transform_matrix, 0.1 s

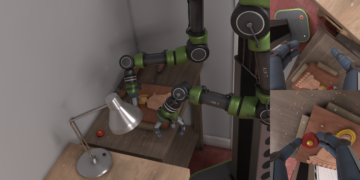R 410 -276 111, -1 -3 -100, -21 -98 3, 34, tips 0 -39 145, 12 11 146, -12 14 146. L 336 27 160, -1 -1 -100, 99 -17 -1, 75, tips 0 47 145, 12 -45 147, -12 -45 146. Base. Camera 631 1034 1275, -14 -77 -63, -94 30 -16
right matrix: 0.977 -0.212 -0.007 0.410 -0.213 -0.977 -0.030 -0.276 -0.001 0.031 -1.000 0.111; gripper: 0.034; thumb: 0.000 -0.039 0.145; index: 0.012 0.011 0.146; middle: -0.012 0.014 0.146
left matrix: 0.168 0.986 -0.009 0.336 0.986 -0.168 -0.010 0.027 -0.011 -0.007 -1.000 0.160; gripper: 0.075; thumb: 0.000 0.047 0.145; index: 0.012 -0.045 0.147; middle: -0.012 -0.045 0.146
base: 0.000 0.000 0.000

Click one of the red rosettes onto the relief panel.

right matrix: 0.943 -0.332 -0.003 0.403 -0.332 -0.943 -0.026 -0.299 0.005 0.026 -1.000 0.112; gripper: 0.019; thumb: 0.000 -0.025 0.143; index: 0.012 0.001 0.142; middle: -0.012 0.004 0.142
left matrix: 0.168 0.986 -0.009 0.336 0.986 -0.168 -0.009 0.028 -0.010 -0.007 -1.000 0.160; gripper: 0.074; thumb: 0.000 0.046 0.145; middle: -0.012 -0.046 0.146
